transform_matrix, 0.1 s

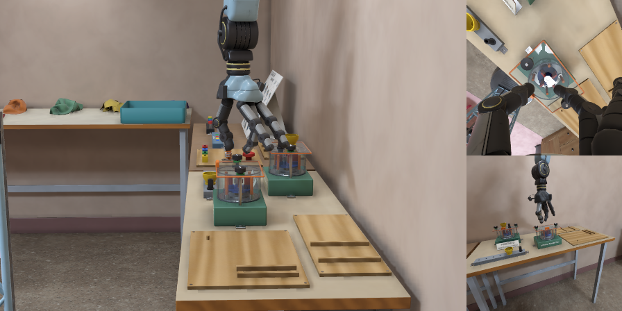R 535 -83 179, 0 -1 -100, 50 -86 1, 37, tips 0 -31 176, 30 124 157, 0 29 178, -30 124 157. Camera 5 -1648 484, 31 93 -20, 95 -31 0
matrix: 0.865 0.502 0.001 0.535 0.502 -0.865 -0.008 -0.083 -0.003 0.007 -1.000 0.179; gripper: 0.037; thumb: 0.000 -0.031 0.176; index: 0.030 0.124 0.157; middle: 0.000 0.029 0.178; ring: -0.030 0.124 0.157

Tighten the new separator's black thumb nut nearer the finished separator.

matrix: 0.671 0.741 -0.002 0.543 0.741 -0.671 -0.005 -0.059 -0.005 0.002 -1.000 0.179; index: 0.030 0.124 0.158
